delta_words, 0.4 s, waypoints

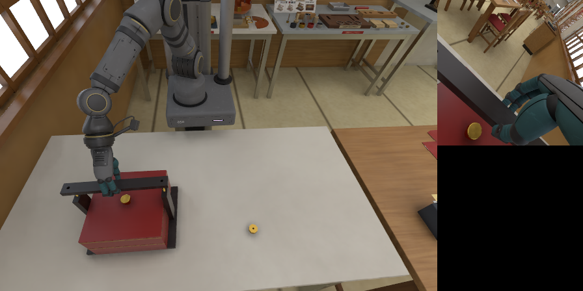R -251 517 287, 0 100 -1, 7 -1 -100, 25, tips 12 19 105, 20 56 105, 6 57 105. Base. Camera 754, 3 77 64, 100 -4 0

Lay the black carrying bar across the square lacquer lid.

R left 1 down 8 away 1 cw 1 close 15t502516496i499491498m499494498 B500500500
